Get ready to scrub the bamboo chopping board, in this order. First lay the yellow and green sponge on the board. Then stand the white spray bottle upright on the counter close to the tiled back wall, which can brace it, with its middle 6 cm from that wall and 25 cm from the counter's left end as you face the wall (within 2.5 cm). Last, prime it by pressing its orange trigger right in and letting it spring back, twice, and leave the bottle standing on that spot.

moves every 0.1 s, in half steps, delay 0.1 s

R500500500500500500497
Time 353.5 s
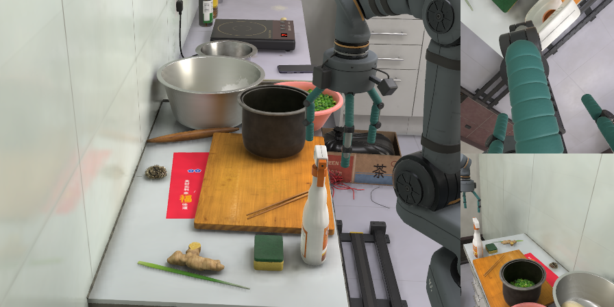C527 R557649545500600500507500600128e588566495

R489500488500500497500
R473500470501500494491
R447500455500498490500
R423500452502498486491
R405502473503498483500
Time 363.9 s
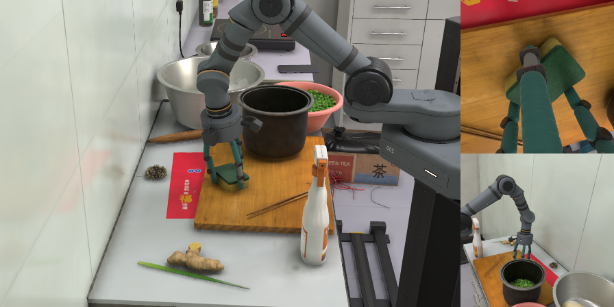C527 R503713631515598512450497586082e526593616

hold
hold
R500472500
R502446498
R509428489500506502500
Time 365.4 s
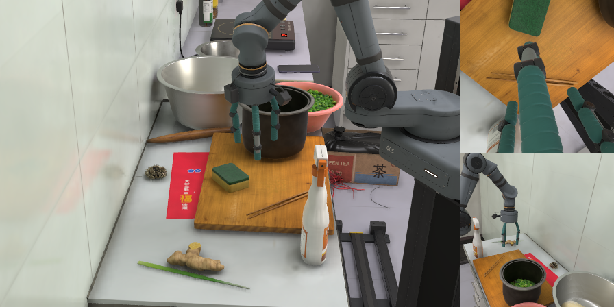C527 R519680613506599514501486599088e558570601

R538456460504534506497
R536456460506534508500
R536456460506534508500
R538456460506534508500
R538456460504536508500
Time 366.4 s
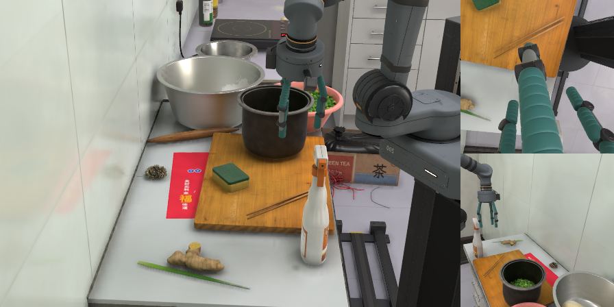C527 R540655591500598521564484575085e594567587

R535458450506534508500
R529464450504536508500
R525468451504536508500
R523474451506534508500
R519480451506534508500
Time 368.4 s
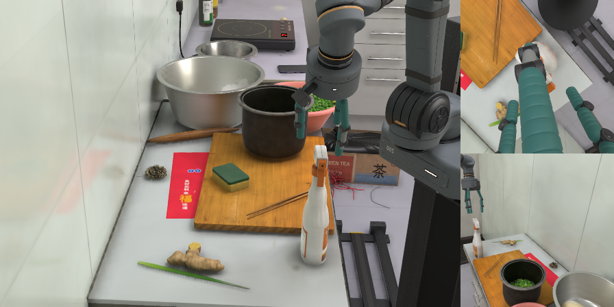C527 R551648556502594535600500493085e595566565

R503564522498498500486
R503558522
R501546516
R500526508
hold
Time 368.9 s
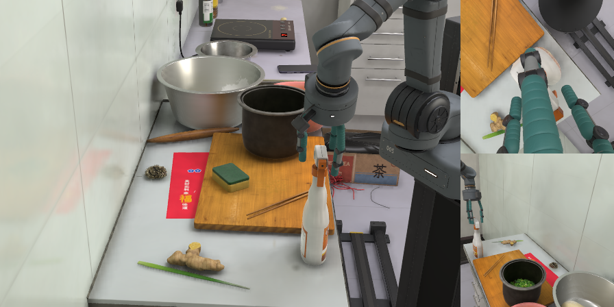C527 R552662561502594534600500494071e594567564

hold
R500498500500500500460
R500500500500500500460
R500500500500500500460
R500500500500500500460
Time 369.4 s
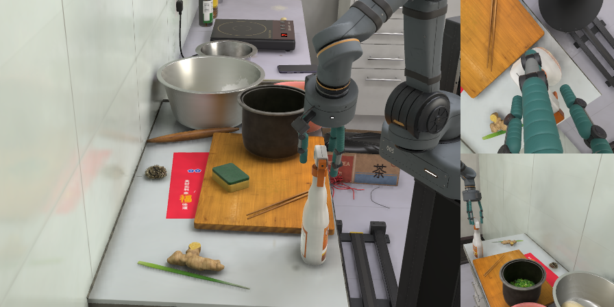C527 R552663561502594534600500494063e594567564

R500500500500500500460
R500500500500500500460
R500500500500500500460
R500500500500500500490
R500500500500500500490
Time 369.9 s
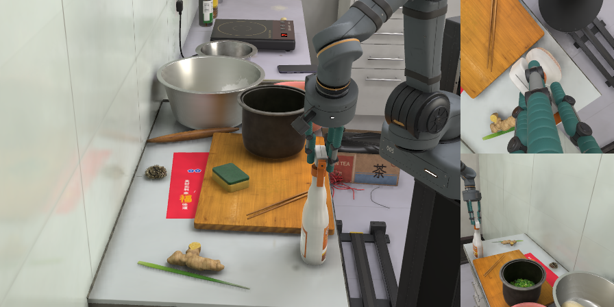C527 R552663561502594534600500494037e594567564

R500500500500500500490
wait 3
R500502500
hold
hold
R498500500
R498488500
R500474500
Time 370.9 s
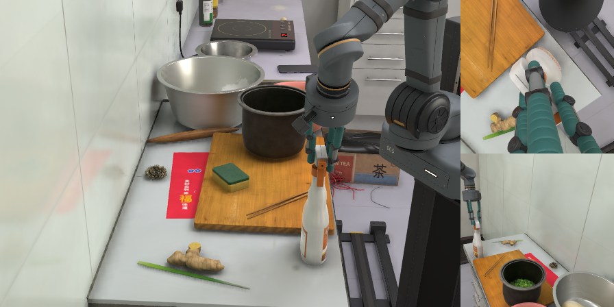C527 R552663561502594534600500494036e594567564

R500454500
R502440500
R500448498
R500464500
R500480500
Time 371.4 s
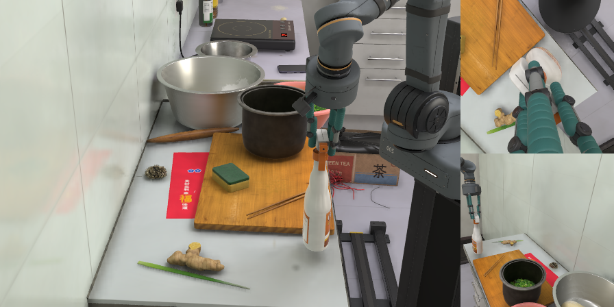C527 R552652561503594534600499494036e597566567

hold
hold
hold
R478496505502490502500
R457496512502480502500
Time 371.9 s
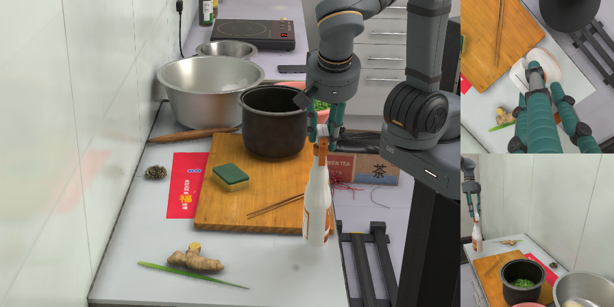C527 R552650561502594534600500494036e597566568

R435496518500470500500
R425496520500464500500
R419496522500464502500
R419496520500464502500
R421494520500462502500
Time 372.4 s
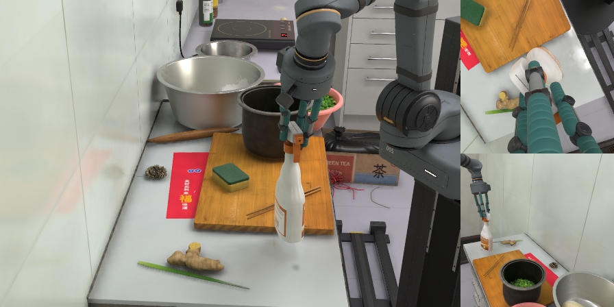C527 R535650565493594533598500521036e590566568

R419496520502462502500
R419496520500462502500
R421496520500462500500
R421494520500462502500
R421494520500462502500
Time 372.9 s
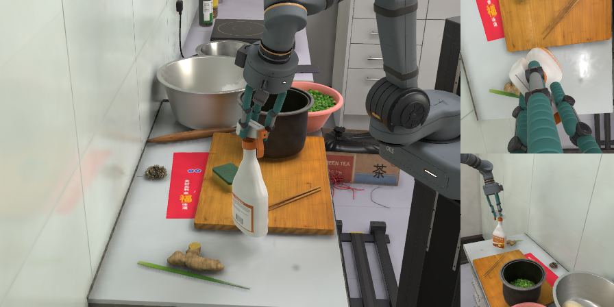C527 R513650571483594528584499554036e579567571

R421494518500462502500
R421494520500462502500
R419494520500462504500
R421494520500464504500
R421494518500464502500
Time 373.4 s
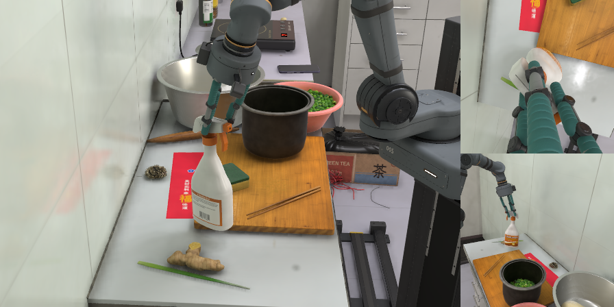C527 R491650576474594520560499580036e566569577

R421494518500462502500
R417494521500462504500
R415494523500462504500
R415498521498462502500
R413504519498464504500
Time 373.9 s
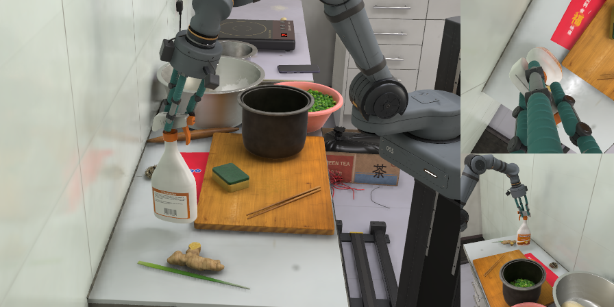C527 R469650582469594511529499596036e550575584

R419518514500472506500
R432530510500480504500
R456534502500488502500
R476532501
R492526498
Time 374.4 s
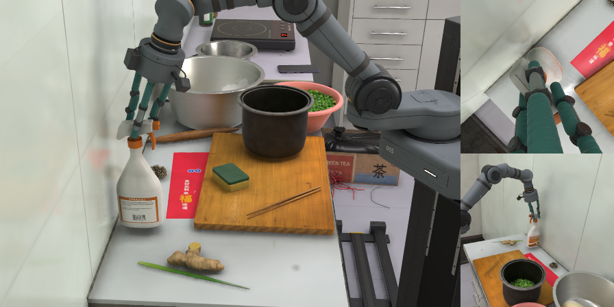C527 R449658586466594502506499600036e533585590

R502520496
R504508498
hold
R500506498
hold
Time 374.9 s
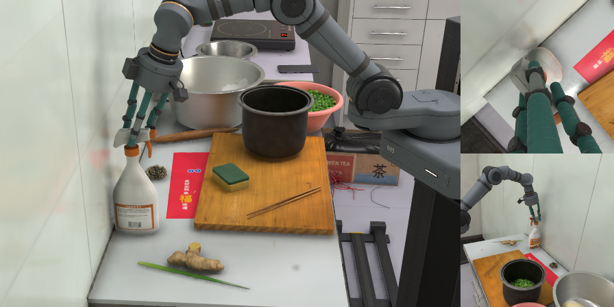C527 R448662586465594503506499600036e532586590

R500496500500500500500
hold
R500496500
hold
hold
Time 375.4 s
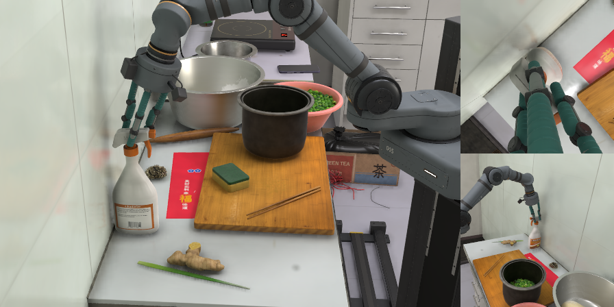C527 R448662586465594503506499600036e532586590

hold
hold
hold
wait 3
R502502500500500500538
R502506498
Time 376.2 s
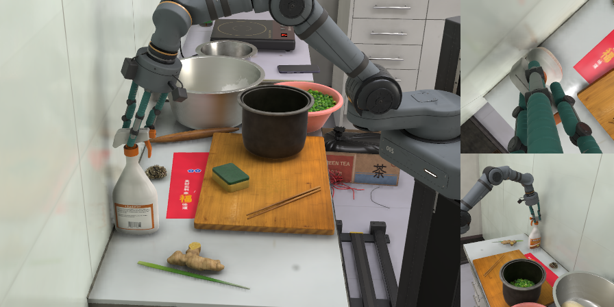C527 R448662586465594503506499600036e532586590

R502510496498500498500
hold
hold
hold
hold
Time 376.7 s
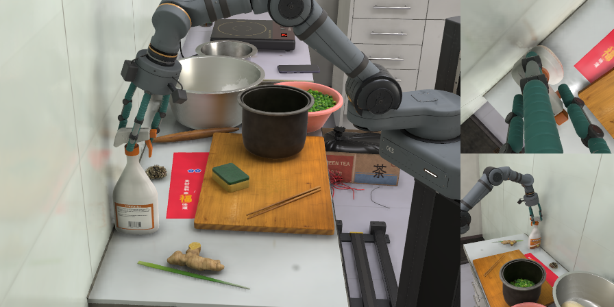C527 R448663586466594502506500600066e531587590

hold
hold
hold
R506500502500500502500
R522500501501500510500
R542498500501502520497
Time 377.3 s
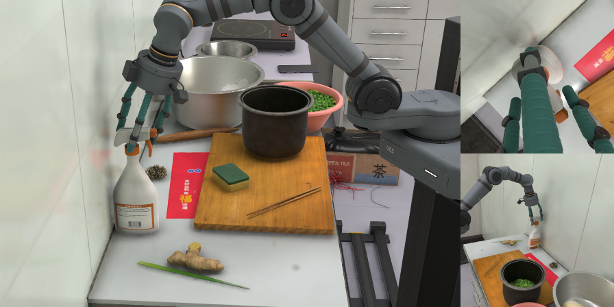C527 R449663586464593502506500600074e532586590

R556498499497508526500
R560500499493514526494
R552504497487520523500
R540508498485524519495
R534510498483528515500
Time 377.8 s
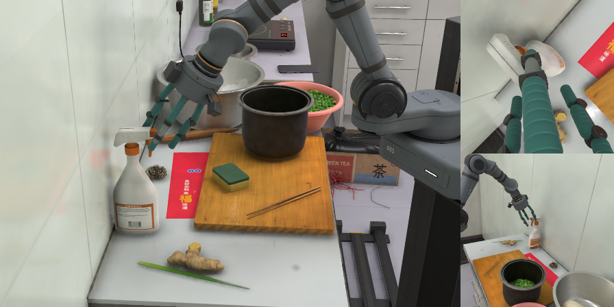C527 R462663586444583502517509598067e553573587

R534510496483528515490
R526510497481526515500
R518512497479526515482
R510512499477526515500
R506512498477526515478
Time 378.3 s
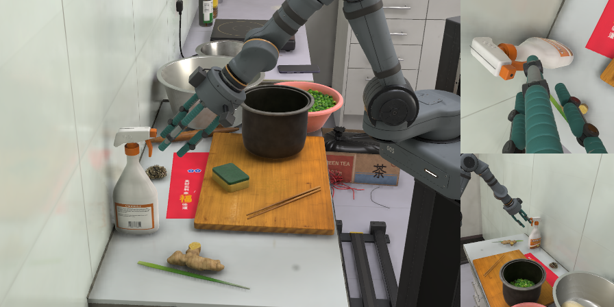C527 R469666585432574502537532587048e561571581

R504510498477524515500
R504510500477524513482
R502512500475524513500
R500512498475524515474
R494510498475524515500
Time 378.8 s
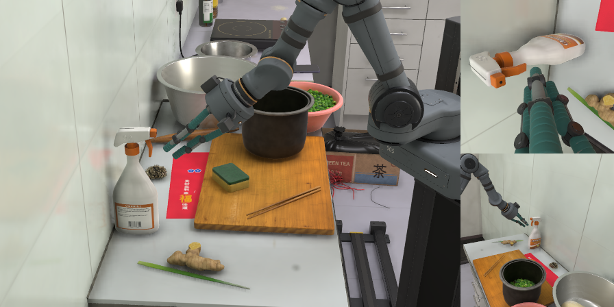C527 R470669584423564503549556567015e560573580

R488508499477522513500
R482506501481518511500
R480502501486512509500
R488500501492506506500
hold
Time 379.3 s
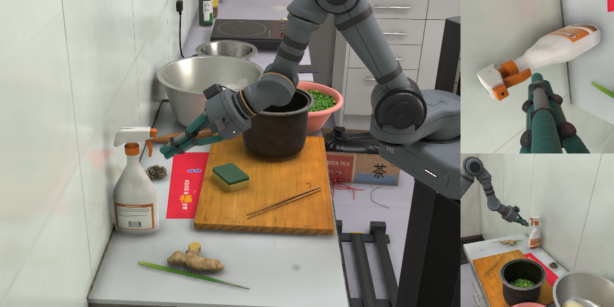C527 R466671584417556505551572547002e554577579

hold
hold
R488500505
R477500511
R470500510
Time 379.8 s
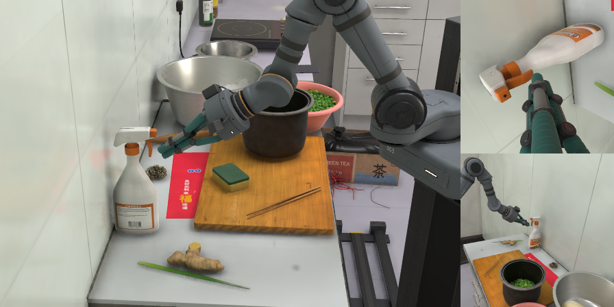C527 R464671585417555505551572547002e553577579

R472500504
R472498502
R472500502
R470502502
R468502502
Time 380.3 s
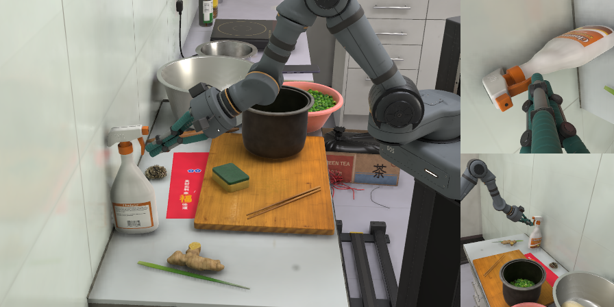C527 R457671586417556505551572547002e549579580

R466502502
R466500504
R468498504
hold
hold
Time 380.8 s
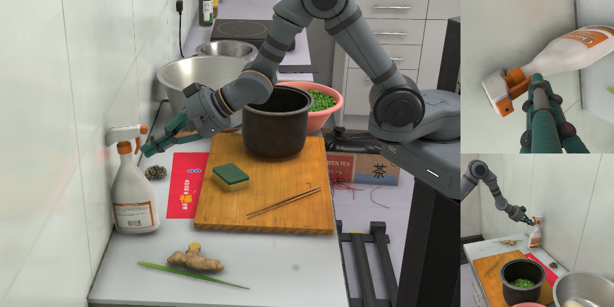C527 R455671586418557505552571547002e547580581

R480498503
R494498502
R506498502
R520498501
R524498501
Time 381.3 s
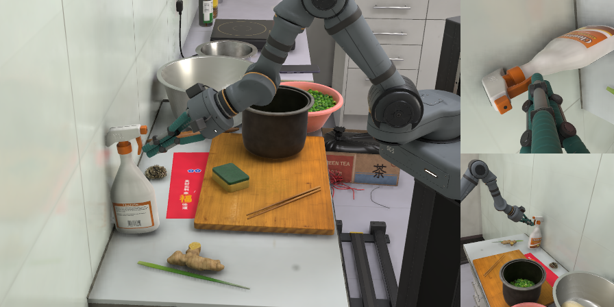C527 R457671586417555505551572547002e548580581

R526504501500500498500
R528502496
R526498497
R504498500
R482502501
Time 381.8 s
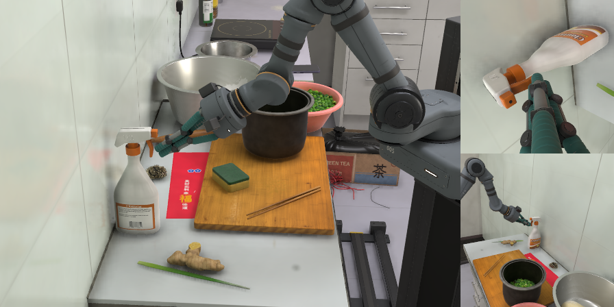C527 R464670586417556505551572547002e552578580

R470502502
R470502504
R470502502
R470502502
R468500502
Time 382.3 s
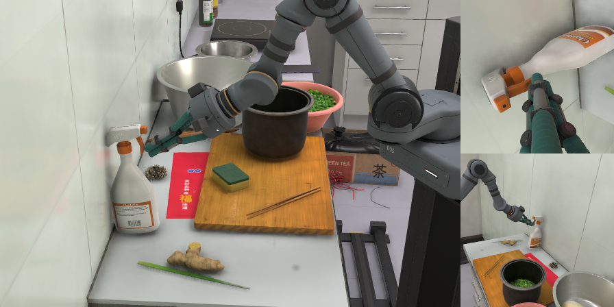C527 R457671586417556505551572547002e549579581

R464498502
R472496502
hold
R486492501
R498492500
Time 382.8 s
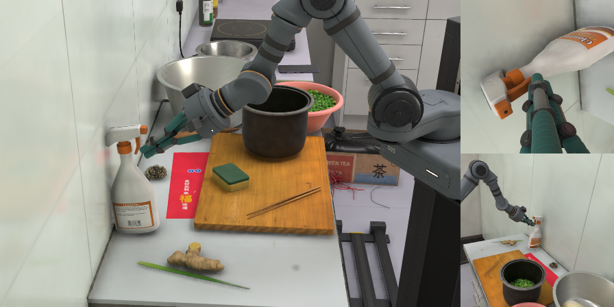C527 R455672586418557504553571547002e547580581

R512492499
R520492499
R522494499
R526502499
R528500498
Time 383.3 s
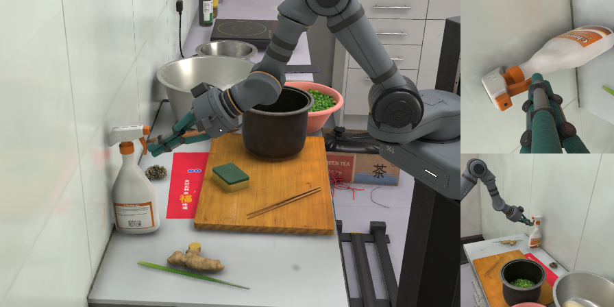C527 R460671586417556505551572547002e550579581

R528498498
R516500499
hold
R500502500
hold
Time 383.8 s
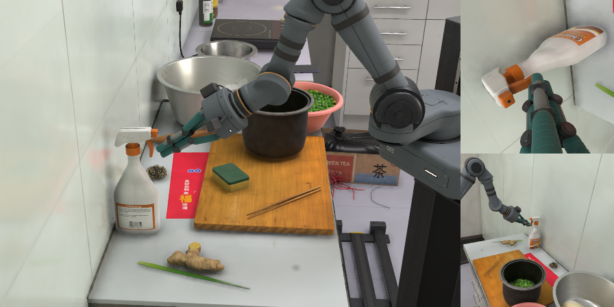C527 R464671586417556505551572547002e552577580

R504498500
R516494497
R528490494500500500521
R532484490e539490484
R529480486500500500533e545490480
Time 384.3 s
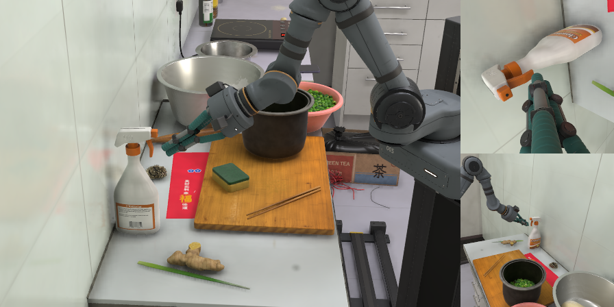C527 R468669585417556505551572547004e555576580

R525478481e545488478
R519476479500500500534e543490478
R515474477
R517472477502502500528
R517472477
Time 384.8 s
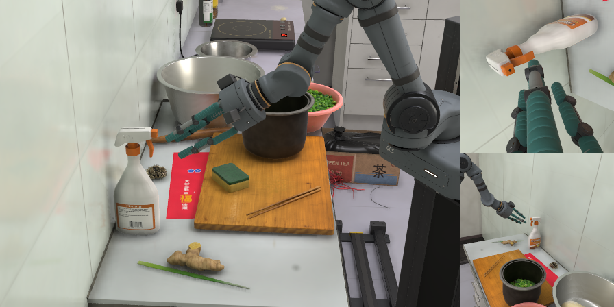C527 R474663580417556504551572547044e567573574

R517474477500500500521
R515474479
R513478481
R507486488
hold
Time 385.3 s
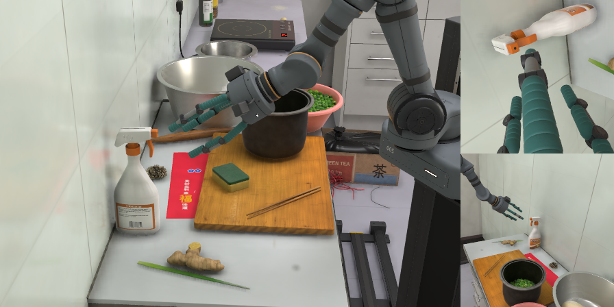C527 R478656574417555505551572547070e577570570

R500500500
hold
hold
hold
hold
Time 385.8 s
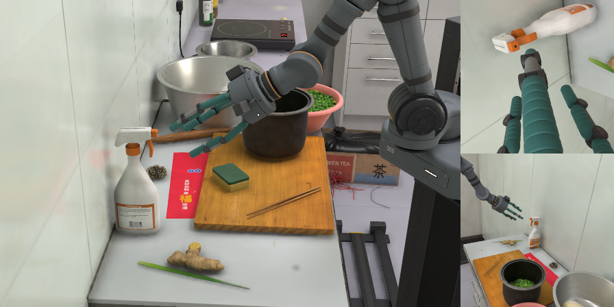C527 R479656574417556505551572547070e578570569

hold
hold
hold
hold
hold
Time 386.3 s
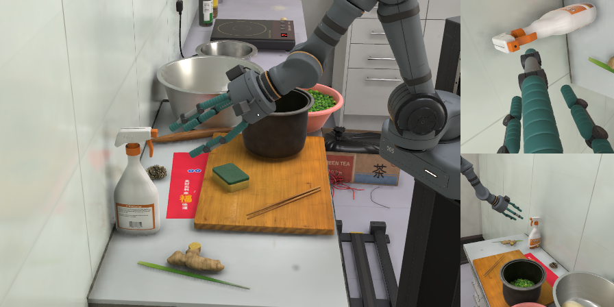C527 R478656574417556505551572547070e578570569

hold
hold
hold
hold
hold
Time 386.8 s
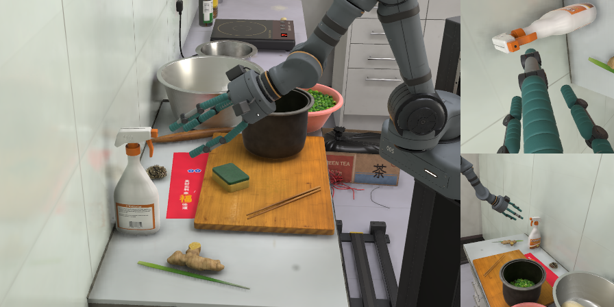C527 R478656574417556505551572547070e578570569

done
